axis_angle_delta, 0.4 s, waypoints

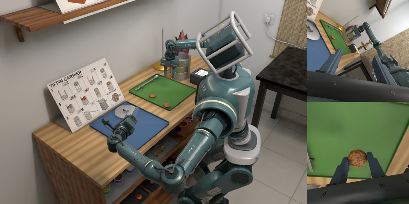R 412 -416 117, 0 12 -99, -100 4 0, 40. L 429 194 245, 3 -100 0, -70 -2 71, 68. Base. Camera -11 1172 1050, 26 -78 -57, -95 -30 -3

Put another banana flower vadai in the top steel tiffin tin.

right position: 0.4 -9.1 4.9; rotation: -0.01 -0.01 -1.00 25.7; gripper: 3.9
left position: 0.0 0.0 0.0
base: 0.0 0.0 0.0
